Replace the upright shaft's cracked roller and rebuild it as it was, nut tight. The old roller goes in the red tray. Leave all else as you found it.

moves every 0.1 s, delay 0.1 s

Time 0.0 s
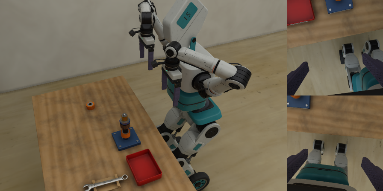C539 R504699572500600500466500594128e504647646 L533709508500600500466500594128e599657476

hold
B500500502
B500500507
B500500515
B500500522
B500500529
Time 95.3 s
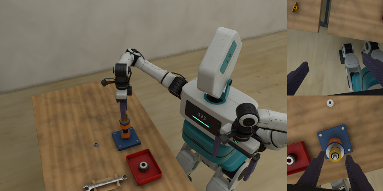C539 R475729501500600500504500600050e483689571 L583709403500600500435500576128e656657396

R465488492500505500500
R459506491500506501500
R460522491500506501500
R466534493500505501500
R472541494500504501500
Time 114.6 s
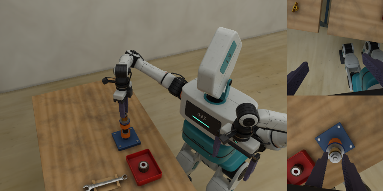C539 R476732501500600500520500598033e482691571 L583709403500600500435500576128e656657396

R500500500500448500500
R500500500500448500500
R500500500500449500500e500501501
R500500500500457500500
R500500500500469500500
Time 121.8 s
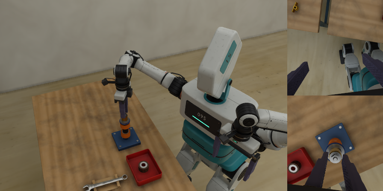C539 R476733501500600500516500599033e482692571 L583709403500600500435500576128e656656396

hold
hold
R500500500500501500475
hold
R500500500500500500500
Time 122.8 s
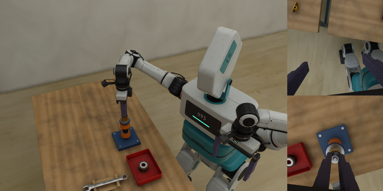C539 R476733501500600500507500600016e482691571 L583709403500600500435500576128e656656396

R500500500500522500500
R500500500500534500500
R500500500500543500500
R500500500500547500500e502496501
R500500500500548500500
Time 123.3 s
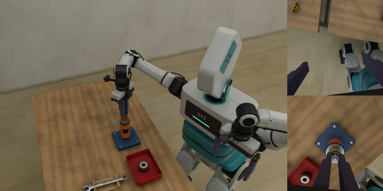C539 R476733501500600500561500579016e482691571 L583709403500600500435500576128e656656396

R500500500500548500500
R500500500500547500500
R500500499500547500500e503494501
R500500499500548500500
R500500499500548500500
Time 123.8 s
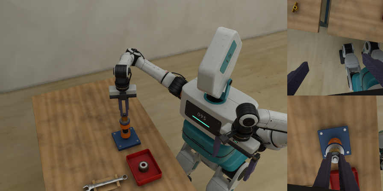C539 R476733501500600500600500510016e484689572 L583709403500600500435500576128e656657396

R500500500500546500500
R499500500500538500500
R499500500500528500500
R499500499500516500500
hold
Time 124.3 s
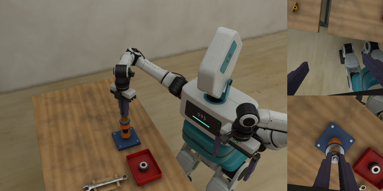C539 R476733501500600500579500438016e484688572 L583709403500600500435500576128e656657396

hold
R499500500500509501500
R499500500500519501500e502496501
R499500500500522500500
R499500500500521500500
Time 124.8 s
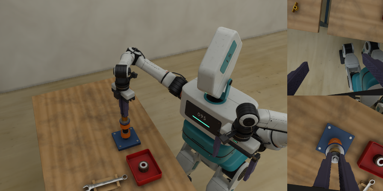C539 R476733501500600500562500421016e484688572 L583709403500600500435500576128e656656396

R499500500500522500500
R499500500500521500500
R499500500500515500500
R499500500500510500500
R499500500500508500500
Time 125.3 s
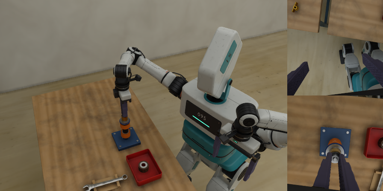C539 R476733501500600500531500405016e484687572 L583709403500600500435500576128e656656396

R500500500500498500500
hold
hold
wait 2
R500500500500499500518
hold
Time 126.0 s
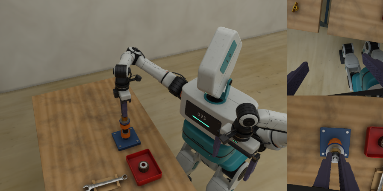C539 R476733501501600500531500405016e484687572 L583709403500600500435500576128e656656396

hold
hold
R500498500
R500489500
R499481496500500500510
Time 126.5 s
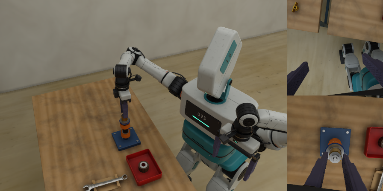C539 R476733501501600500531500405034e484687572 L583709403500600500435500576128e656656396

R496477485
R492480473
R489494462500499500500
R488510456e493484464
R487520457
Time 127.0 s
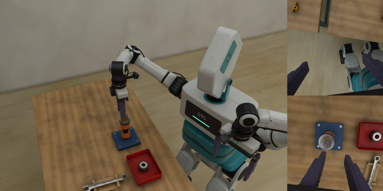C539 R473724490501600500532500405044e482679561 L583709403500600500435500576128e656656396

R488525459
R488529460
R488530460499499501500
R488530460
R489530461
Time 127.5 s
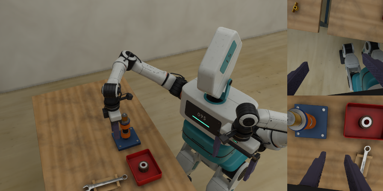C539 R466737467501600500533500406044e478677540 L583709403500600500435500576128e656656396

R489531461
R488531461
R488530461500499501500
R488529461
R488529462
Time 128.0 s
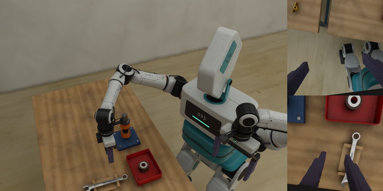C539 R461752447501600500533500406044e476684518 L583709403500600500435500576128e656656396

R490526467
R493519476
R495512484
R497505493
hold
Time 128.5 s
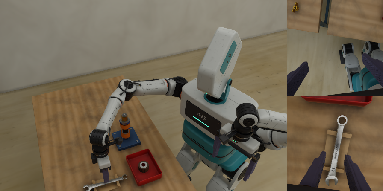C539 R456766429500600501534500406044e480693500 L583709403500600500435500576128e656656396

hold
hold
R499507500
R499515500
R500522501e498507500
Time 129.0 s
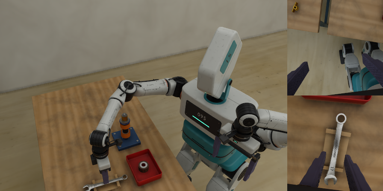C539 R456767429500600500534500406044e479693500 L583709403500600500435500576128e656656396

R500525501499501500500e497508500
R500522500e498508500
R500514500500500500465
R501507500
R500503500
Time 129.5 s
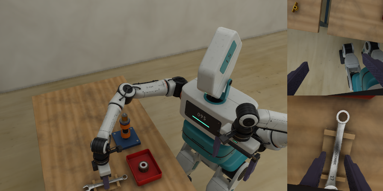C539 R456778429500600500533500406044e479697499 L583710403500600500435500576128e656657396

hold
hold
hold
hold
hold
R500490499
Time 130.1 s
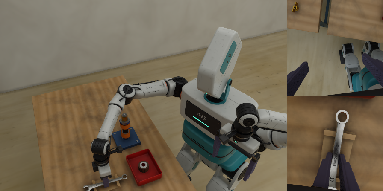C539 R456779429500600500533500406017e479698499 L583709403500600500435500576128e656657396

R501478500500501500500
R506465504500504500500
R512458510500509500500
R522462519500518500500
R531470527500525500500
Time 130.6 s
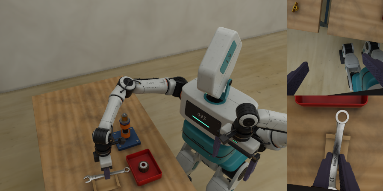C539 R458765431500600500527500404017e479690503 L583709403500600500435500576128e656657396

R535475531500528499500
R537476532501529499500
R537475531501529499500e506474530
R537475531501529499500e509475529
R537475531501529499500e510478529
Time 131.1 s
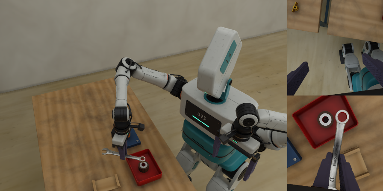C539 R479749449499600499470499405017e479675522 L583709403500600500435500576128e656656396

R536476531501529499500e512479528
R536475531501529499500
R534476532501528499500
R519482535500523499500
R501489537500518499500
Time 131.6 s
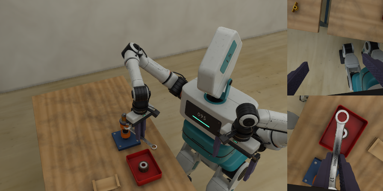C539 R498736466499600499425499434017e486664539 L583709403500600500435500576128e656656396

R491496530501510499500
R488500518501503499500
R491501507
hold
hold
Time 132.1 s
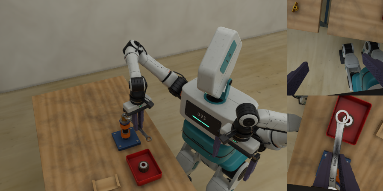C539 R494734477500600499417500444017e486667553 L583709403500600500435500576128e656656396

hold
R499500501
R498500502
R497500503500501500500
R496500503
R496500504
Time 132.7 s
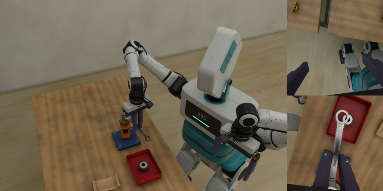C539 R493735478500600500417500444017e486667553 L583709403500600500435500576128e656656396

R496499504
R495499504
R496500503
R497500503
R497500503
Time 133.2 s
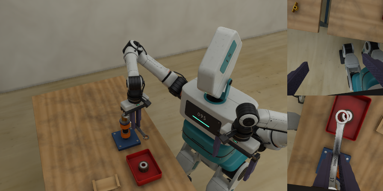C539 R491735480500600500417500445017e486669555 L583709403500600500435500576128e656656396

R496499504
R496499504
R497500503
hold
hold
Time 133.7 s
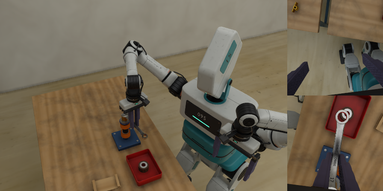C539 R489734482500600499417500444017e486670557 L583709403500600500435500576128e656656396

R496500499501504500500
R493500497501508500500
R492500496500510501500e502495496
R491500496500511501500e503494497
R490500497500512501500
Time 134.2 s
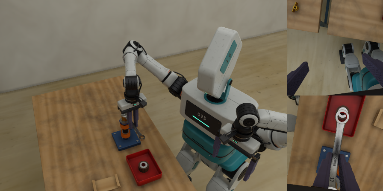C539 R487734480500600500412500453017e486669556 L583709403500600500435500576128e656656396

R490500497500512501500
R490500497500512500500
R489500497501512500500
R489500498501513501500
R488500498500513501500
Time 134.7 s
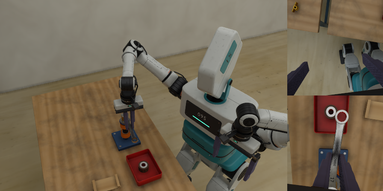C539 R483734479500600500404500470017e486668554 L583709403500600500435500576128e656656396

R488500499500513501500
R488500499501513501500
R489501500501512500500e507488495
R490501500501511501500e513481494
R491501500e510487496
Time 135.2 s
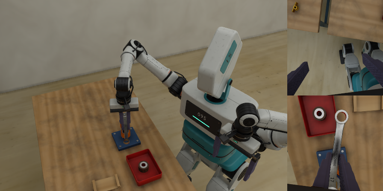C539 R479734478501600500400501493017e487665552 L583709403500600500435500576128e656656396

R492501500501506502500e504494497
Re502497498
hold
R493501500500504502500
R496502501500500502500e497503501
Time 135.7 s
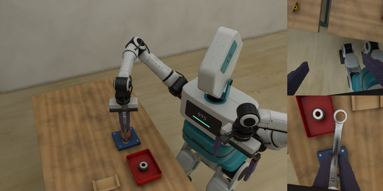C539 R478734478501600500400501495018e490662551 L583710403500600500435500576128e656657396

R500502500500495502500e494507502
R504501496500494501500
R508501490500494500500
R511499478500495500500
R510499468500495500500
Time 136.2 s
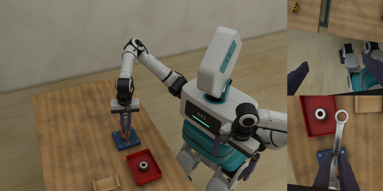C539 R479735477500600500401500489017e488664550 L583709403500600500435500576128e656656396

R502506463500486501500
R494514464499475500500
R485520468499468499500
R479523472499464500500
R478525474499462501500
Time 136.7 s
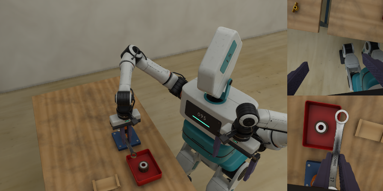C539 R479740457500600501411501454017e485665532 L583709403500600500435500576128e656656396

R478525474499461501500
R477525474499462500500
R477525474499462500500
R477524474500462501500
R477524474500462501500
